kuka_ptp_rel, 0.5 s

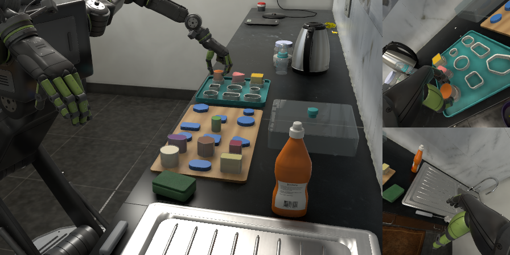R joints 76 67 -40 114 75 -98 37, 451 -329 291, 0 0 -100, 100 0 0, 96, tips 15 -12 123, 21 106 124, 4 106 125, -13 107 122, -28 104 102. L joints 63 113 -90 94 107 -27 -12, 286 652 54, 0 0 -100, -96 -27 0, 34, tips 14 -23 124, 24 -71 125, 7 -73 126, -10 -43 56, -22 -41 51. Torso joints 389. Base. Camera 1033 -844 602, -46 78 -43, 87 50 -1

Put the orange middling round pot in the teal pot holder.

L: PTP_REL {A1 0.14, A2 -0.28, A3 -0.87, A4 -0.27, A5 0.31, A6 0.70, A7 -0.45}
L: GRIP(41.1)
L: SET_thumb({thumb_x -0.7, thumb_y 24.2, thumb_z 5.7})
L: SET_index({index_x 1.2, index_y -12.8, index_z 2.0})
L: SET_middle({middle_x 0.3, middle_y -16.6, middle_z 3.5})
